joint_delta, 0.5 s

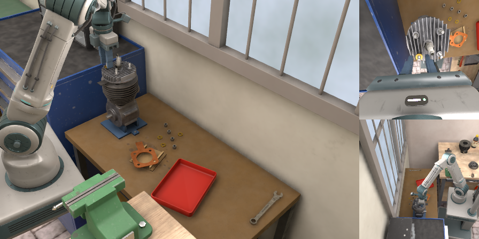R joints 27 26 75 112 -28 63 54, 415 229 279, 0 1 -100, 9 -100 -1, 32. Torso joints 502. Base. Camera -38 -881 943, 45 65 -61, 83 -56 2

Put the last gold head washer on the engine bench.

R492506489507492489504500 B500500500
